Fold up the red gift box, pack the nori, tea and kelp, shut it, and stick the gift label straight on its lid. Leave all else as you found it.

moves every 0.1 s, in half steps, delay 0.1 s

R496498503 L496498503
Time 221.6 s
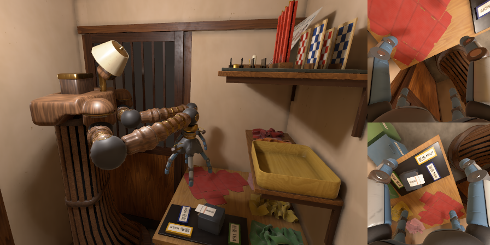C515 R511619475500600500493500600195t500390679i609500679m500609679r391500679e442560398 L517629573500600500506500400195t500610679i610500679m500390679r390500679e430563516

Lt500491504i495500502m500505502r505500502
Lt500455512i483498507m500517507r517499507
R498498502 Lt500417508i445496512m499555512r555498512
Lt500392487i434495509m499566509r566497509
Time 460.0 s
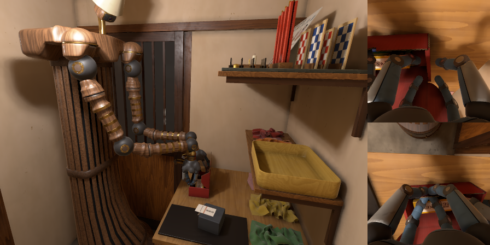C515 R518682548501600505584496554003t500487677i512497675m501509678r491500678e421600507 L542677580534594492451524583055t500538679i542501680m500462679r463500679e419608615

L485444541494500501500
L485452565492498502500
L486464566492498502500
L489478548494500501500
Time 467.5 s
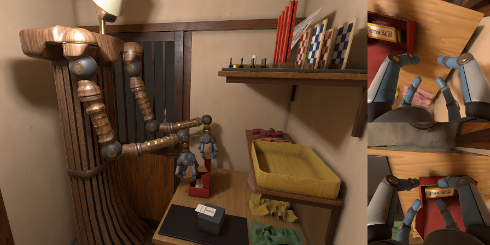C515 R513664536515599505582485555070t500455679i545500679m500544679r455500679e402606503 L556657602506599484427515566069t500544679i544500679m500456679r455500679e448602612

R480494412506500494500 L526492482500466512500
R481494418504500495500 L514494480500466512500
R486496438503500498500 L507494480500464512500
R492498458 L507496480500464512500
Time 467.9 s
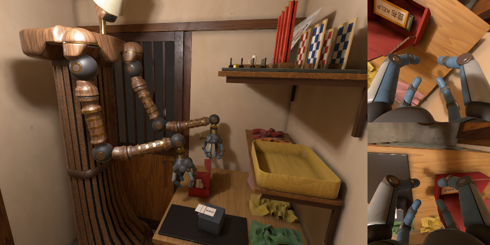C515 R509662517519598509581479555070t500455679i545500679m500544679r455500679e392607501 L563656598500599485411507545069t500544679i544500679m500456679r455500679e459597609

R506496475500500500500 L511496479500466512500
R523494484 L510496482500468512500
R546490480500498500500 L509496483501472509500
R563486472 L504496488500480507500
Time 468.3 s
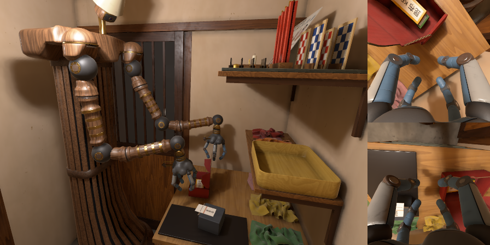C515 R510662511519598510581478554070t500455679i545500679m500544679r455500679e393607500 L564655594495599484403499522069t500544679i544500679m500456679r455500679e464594606

R573482470501506502500 L501496495500490504500
R575482474503514505500
R571484479504522511500
R566484482505528513500
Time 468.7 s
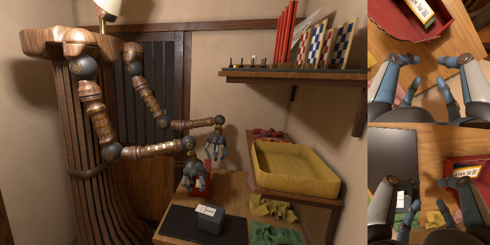C515 R526659504518598511584479551070t500455679i545500679m500544679r455500679e410604497 L566655592492598484401494510069t500544679i544500679m500456679r455500679e467593604

R561486485505532513500
R554488489506532510500
R542490496506530510500
R526492505504530511500
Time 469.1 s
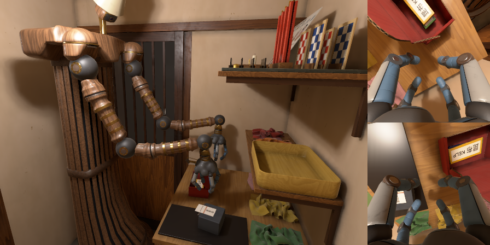C515 R540656501510599512595487529070t500455679i545500679m500544679r455500679e429597495 L566655592492598484401494510069t500544679i544500679m500456679r455500679e466593604

R519494512503532510500
R514496512503532510500
R512494512503532510500
R513494513505532509500
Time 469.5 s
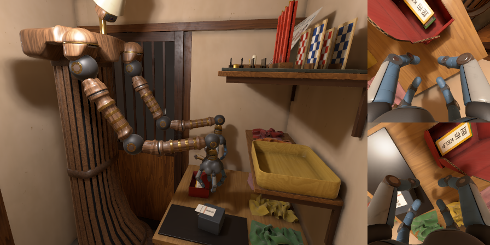C515 R545656503505599513599494508070t500455679i545500679m500544679r455500679e438592496 L566655592492598484401494510069t500544679i544500679m500456679r455500679e466593605

R514496512506532510500
R514496512504530511500
R511496510502524508500
R506496506502518503500
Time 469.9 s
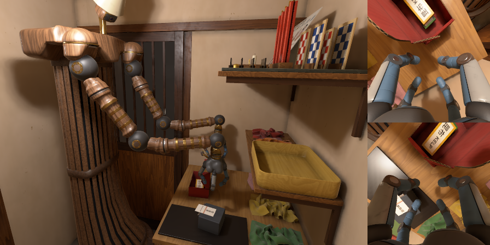C515 R549655506499599516598504481070t500455679i545500679m500544679r455500679e444587497 L566655592492598484401494510069t500544679i544500679m500456679r455500679e466593605

hold
R497498499501502502500
L496498498
hold
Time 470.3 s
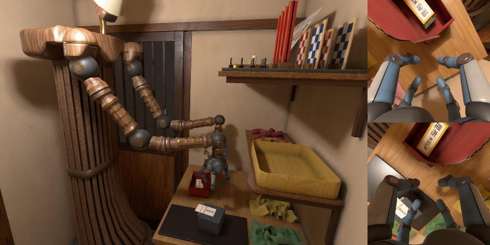C515 R550655507498598517596506473070t500455679i545500679m500544679r455500679e446586498 L566655592492598484401494510069t500544679i544500679m500456679r455500679e466593605

hold
hold
R497496499 L497496499
R496496498 L496496500
L496496500
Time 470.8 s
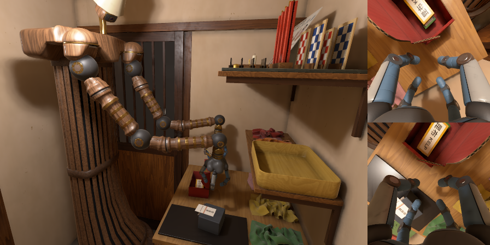C515 R550655507498598518596507473070t500455679i545500679m500544679r455500679e446586498 L566655592492598484401494510069t500544679i544500679m500456679r455500679e466593604

hold
hold
hold
R497498511505500497500 L495500487496500500500
R495500524510502497500 L491500473489500502500
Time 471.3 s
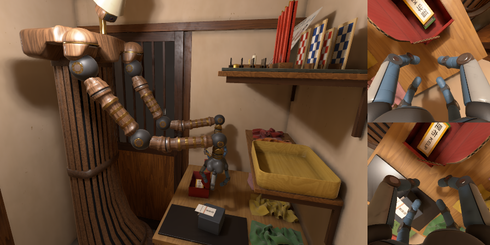C515 R550655507498598518596507473070t500455679i545500679m500544679r455500679e446586498 L565655592492598484401494510069t500544679i544500679m500456679r455500679e466593605

R494502534514502496500 L489502462486500504500
R499504540517502497500 L488502456486500504500
R501504544517502497500 L487502454483500503500
R502502543519500496500 L485504455482500501500
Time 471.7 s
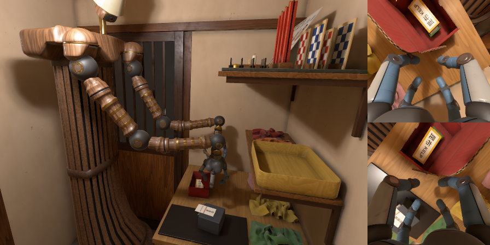C515 R550655514501596527596507472070t500455679i545500679m500544679r455500679e444587499 L564655585490596475401493511069t500544679i544500679m500456679r455500679e466593603

R493504539516492493500 L477504462481506500500
R483506534515484486500 L469504472481516495500
R472508528512476481500 L464506482481524488500
R467510519510472478500 L462508490484528484500t500501500
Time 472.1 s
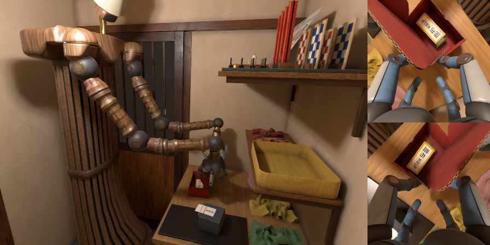C515 R549656524504592538598504479069t500455679i545500679m500544679r455500679e441590500 L560656576489592463402495517068t500544679i544500679m500456679r455500679e462595603

R466510513509472476500 L463512496484528481500
R466514513509474476500 L464514498482526481500
R466518513509474476500 L464518498482526481500t500501500i501500500
R468522512512474477500i500498501 L464522498482526481500
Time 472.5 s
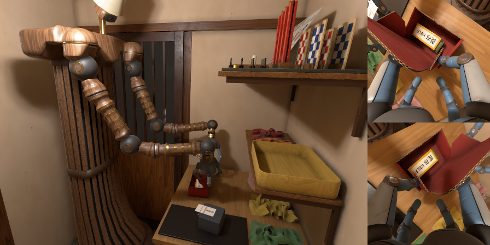C515 R543659528511588546599488499070t500455679i545501678m500544679r455500679e430596500 L552659575492588453408512537069t500545679i544500679m500456679r455500679e453600607

R469526511512472477500 L467526499480526482500
R469530511510472478500 L467528499483528482500
R471532510506472478500t500501500i501497501 L469530500487528482500i502502500
R474530506501472478500 L472530503490526483500t500499500
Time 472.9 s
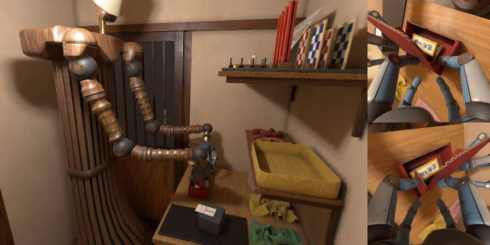C515 R537664531515582555594470518071t500454679i544502679m500544679r455500679e421600498 L545664574493582443420530552071t500546679i544498679m500456679r455500679e445603610

R477520493499482487500t500502500i502496501 L482520513495518487500t500498500i502503500
R484510481497494495500 L494508522500508493500i502503500
R493504484t500502500 L499502517t500498500
Ri500496499 L499500505502500499500i500502500
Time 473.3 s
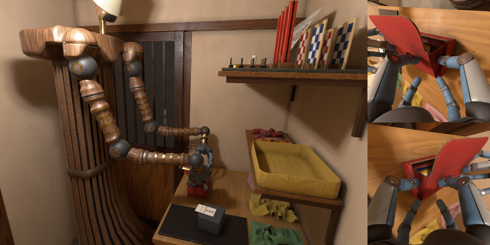C515 R532669530516580558587461531069t500455679i546501680m500544679r455500679e417602498 L542669577493580440432540561069t500545679i546500679m500456679r455500679e442604612

Rt500499500i499496499
R497498499t500499500 Lt500501500i499501500
Ri498497499 Lt500497500i498500500m500504500r503500500
R497498499499498498500 L498492508t500495500i495499500m500506500r505500500
L498484520t500495500
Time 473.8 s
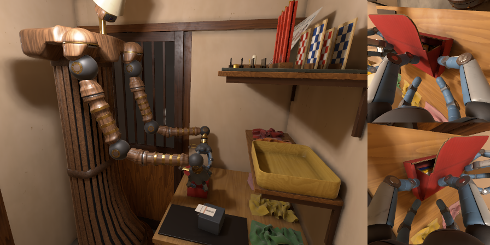C515 R532669529516580557587461531070t500455679i546499679m500544679r455500679e417602498 L542669578493580441432540561068t500544679i546501679m500456679r456500679e442604612

Ri498498500 L497472534502500499500t500496500i495499500r505500500
R497500499500500500500 L492462542504500495500i495500500r503500500
L474456534510500485500t500498499i498500499m500504498r503500499
L452452521513500476500t500499500i497500500m500501500r501500500
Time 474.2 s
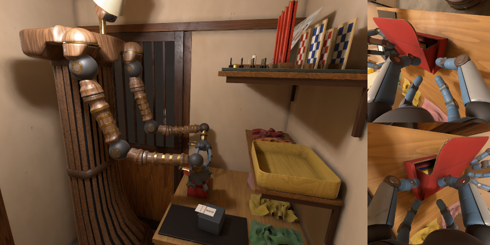C515 R532669529516580557586461531070t500455679i545499679m500544679r455500679e417602498 L542663585495581442432540562057t500538679i540500679m500462679r462500679e441604614

Ri498499500 L442450511516502472500
L441452510518502471500t500501501
L445456509516502472500t500501500
L449460507513502476500
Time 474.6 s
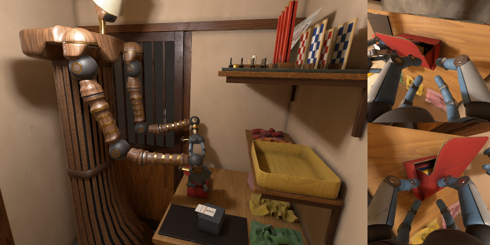C515 R532669529516580557586461531070t500455679i544500679m500544679r455500679e417602498 L531653589512587452441545567055t500537679i538500679m500462679r462500679e420608618

L464470505509500480500
Ri500498500 L476482503506500487500
L484488493504500491500
Ri500499500 L490490483506498490500
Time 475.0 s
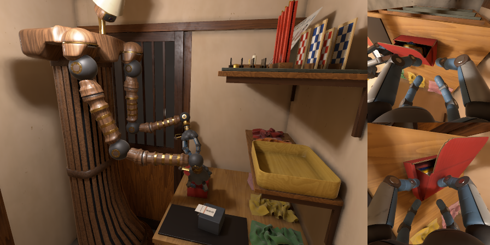C515 R532669529516580557586461531070t500455679i544500679m500544679r455500679e417601498 L524647591525588460448547572056t500538679i537500679m500462679r462500679e404608622

L487486470510496482500
L484480461513494476500
L479474452516494472500
L476474449517494469500
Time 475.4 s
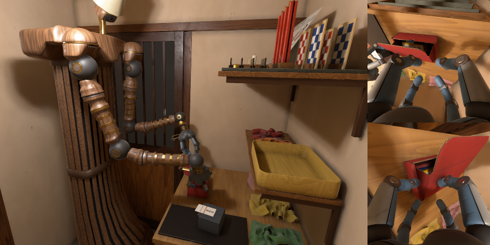C515 R532669529516580557586461531070t500455679i545500679m500544679r455500679e417601498 L522644586536587467452548574056t500538679i537500679m500462679r462500679e395607625

R497498499 L478476448518492468500e452488529
L480478447517492466500
L487486440513494467500
L495496433508496467500
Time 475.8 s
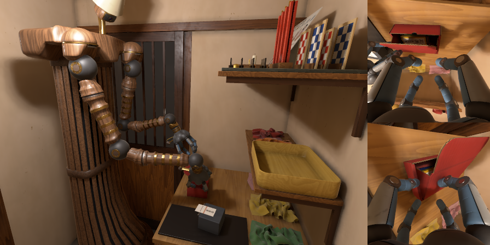C515 R532669529516580557586461531070t500455679i544500679m500544679r455500679e417601498 L519639576555581479458548577056t500538679i537500679m500462679r462500679e385604630

L505508430502496468500
Ri501498500 L510518431497498472500
L508528439496500477500
L501534451496502481500
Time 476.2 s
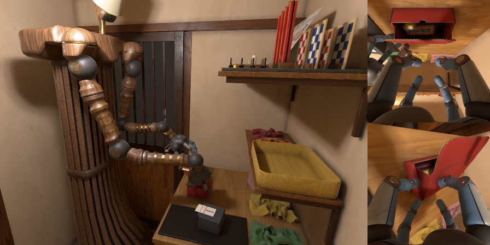C515 R532669529516580557586461531070t500455679i544500679m500544679r455500679e417601498 L519639562573567485467553578056t500538679i537500679m500462679r462500679e382604630

L485538474497502488500
L468544498
L466548509
L468548510
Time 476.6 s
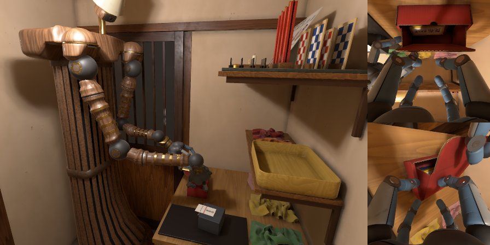C515 R532669529516580557586461531070t500455679i545500679m500544679r455500679e417601498 L518647553580557484474558577056t500538679i537500679m500462679r462500679e380603631

Ri500501500 L472550507i501501500
L475552505
L480554505
L484552505i502501501
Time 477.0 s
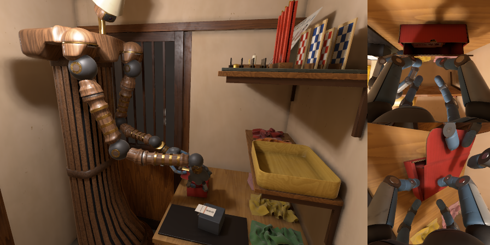C515 R532669529516580557586461531070t500455679i545499679m500544679r455500679e417601498 L512658555580557483475558577056t500538679i536499678m500462679r463500679e375601632

L488544503i502502501
L489532502500500500500
L494518501
hold
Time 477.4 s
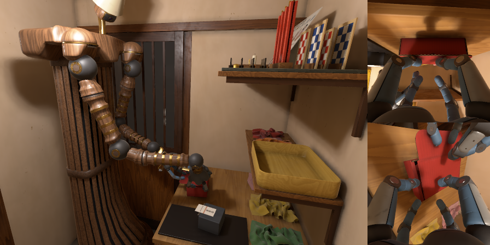C515 R532669529516580557586461531070t500455679i545500679m500544679r455500679e417601498 L509668555580557483474558577055t500538679i538500679m500462679r462500679e374601631

hold
Li502501500
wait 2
R498498501
L498500501
hold
R498500501
hold
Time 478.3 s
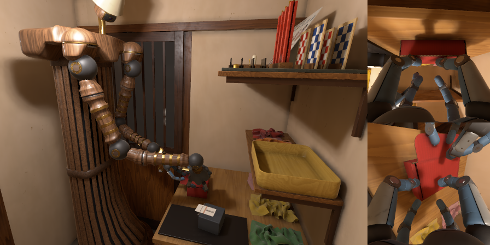C515 R532669529516580557586461531070t500455679i545500679m500544679r455500679e417601498 L509669555580557483474558577056t500538679i538500679m500462679r462500679e374601631

R498498501 Li501501501
R497492499
R498484497
R497474490
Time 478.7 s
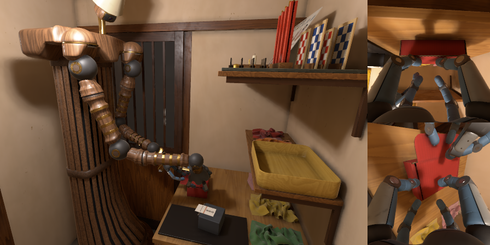C515 R532669529516580557586460531070t500455679i545500679m500544679r455500679e417601498 L509669555580558483474558577056t500538679i538500679m500462679r463500679e374601631

R496460486
R496458486 Li500501500
R498468489
R504482495497500499500 Li500501500
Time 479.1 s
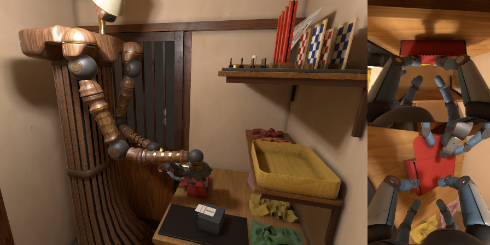C515 R532661526516581557586460531070t500455679i545500679m500544679r455500679e417602497 L509669555580558483474558577056t500538679i538500679m500462679r462500679e374601631

R513490502493500500500 Li499500500
R526494512485498498500
R542496519475496496500
R552496525467496496500
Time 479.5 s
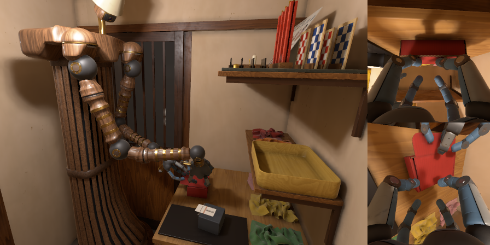C515 R535659526517584552586462534070t500455679i545500679m500544679r455500679e419601498 L509669555580558483474558577056t500538679i537500679m500462679r462500679e374601631

R555496526463496496500
R557496525462496495500 Li501500500
R557496525462496495500
R553506531463496496500
